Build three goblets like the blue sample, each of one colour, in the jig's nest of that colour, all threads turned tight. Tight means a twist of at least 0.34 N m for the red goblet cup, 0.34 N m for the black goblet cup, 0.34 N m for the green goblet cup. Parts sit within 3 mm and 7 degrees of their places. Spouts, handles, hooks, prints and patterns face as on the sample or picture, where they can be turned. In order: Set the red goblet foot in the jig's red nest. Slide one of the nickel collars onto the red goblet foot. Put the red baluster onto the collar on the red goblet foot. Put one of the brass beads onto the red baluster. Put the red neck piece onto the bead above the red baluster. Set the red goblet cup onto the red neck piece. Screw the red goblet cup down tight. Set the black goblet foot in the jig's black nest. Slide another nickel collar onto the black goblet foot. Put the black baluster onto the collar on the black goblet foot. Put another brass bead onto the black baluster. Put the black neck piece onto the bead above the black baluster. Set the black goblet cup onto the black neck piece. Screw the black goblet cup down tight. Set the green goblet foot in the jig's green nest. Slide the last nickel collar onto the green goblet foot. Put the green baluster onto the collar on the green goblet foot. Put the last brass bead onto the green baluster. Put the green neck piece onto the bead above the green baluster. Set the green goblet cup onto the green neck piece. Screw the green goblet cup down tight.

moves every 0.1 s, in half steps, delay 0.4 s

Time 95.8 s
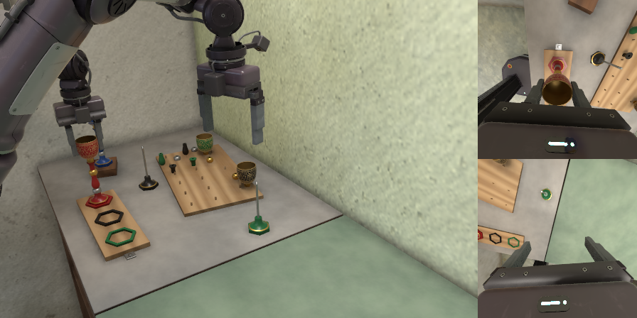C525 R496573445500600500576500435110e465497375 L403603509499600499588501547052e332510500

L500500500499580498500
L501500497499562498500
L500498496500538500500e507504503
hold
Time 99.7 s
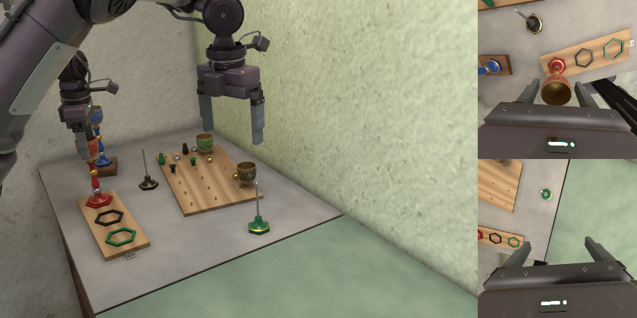C525 R496573445500600500576500435110e465496375 L403604509500600500514500401071e332509500

L579486569502524458500e487544527
L585504574501524452500e489558535
L581516572499524453500
L566536555497520462500
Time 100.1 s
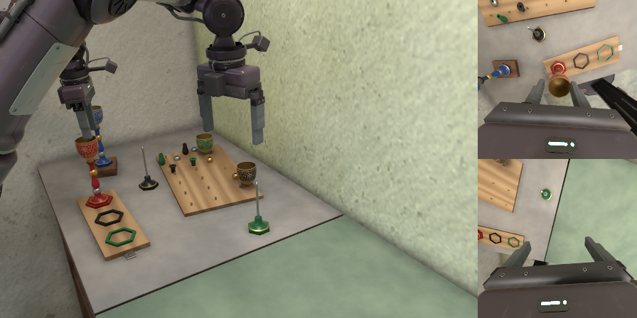C525 R496573445500600500576500435110e465496375 L407591512507600501510500400051e328506498

L547558537499514472500
L526560519499506484500
L508552505500502493500
L501532497
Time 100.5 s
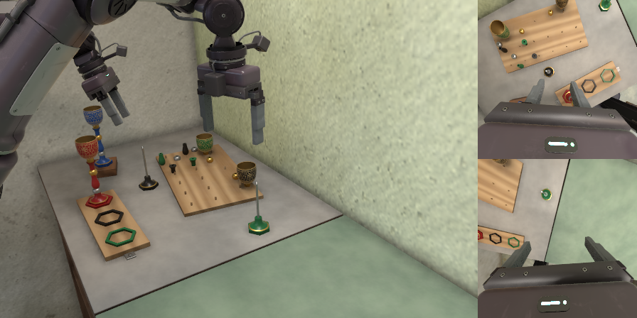C525 R496573446500600500576500435110e465497375 L425590528539592496491500400051e326516504

hold
hold
hold
L499520498
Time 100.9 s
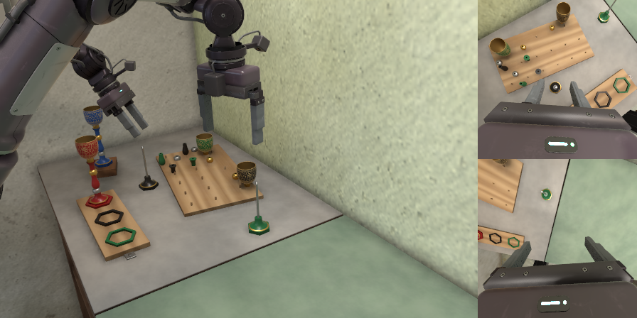C525 R496573445500600500576500435110e465497375 L432603534551586492485500401051e327525508

L499542498
L499562498e510540512
L500572500
L498578501
